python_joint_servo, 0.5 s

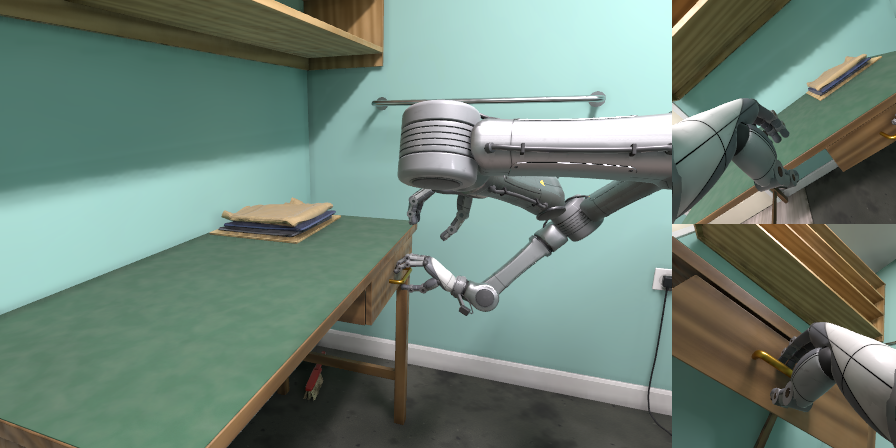R joints 38 43 -79 61 -85 -64 161, 734 -250 696, 93 13 -34, 34 5 94, 38, tips 14 23 134, 24 77 135, 7 79 135, -12 78 131. L joints 87 35 -94 132 24 -108 121, 576 -3 930, 43 4 -90, -90 -9 -44, 54, tips 13 -16 134, 25 -86 135, 7 -86 135, -11 -86 132. Torso joints 611. Base. Camera 294 898 1171, 48 -84 -25, -87 -50 -1
right.servo_j([0.662, 0.755, -1.386, 1.073, -1.491, -1.117, 2.811])
right.gripper.move(0.038)
right.move_thumb(0.014, 0.023, 0.134)
right.move_index(0.024, 0.077, 0.135)
right.move_middle(0.007, 0.079, 0.135)
right.move_ring(-0.012, 0.078, 0.131)
left.servo_j([1.518, 0.612, -1.643, 2.305, 0.418, -1.879, 2.117])
left.gripper.move(0.054)
left.move_thumb(0.013, -0.016, 0.134)
left.move_index(0.025, -0.086, 0.135)
left.move_middle(0.007, -0.086, 0.135)
left.move_ring(-0.011, -0.086, 0.132)
torso.move(0.611)
base.move(0.000, 0.000, 0.000)

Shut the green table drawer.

right.servo_j([0.611, 0.838, -1.365, 1.246, -1.474, -1.136, 2.720])
right.gripper.move(0.045)
right.move_index(0.026, 0.086, 0.136)
right.move_middle(0.007, 0.080, 0.136)
left.servo_j([1.519, 0.610, -1.643, 2.307, 0.418, -1.882, 2.118])
left.move_ring(-0.011, -0.087, 0.132)
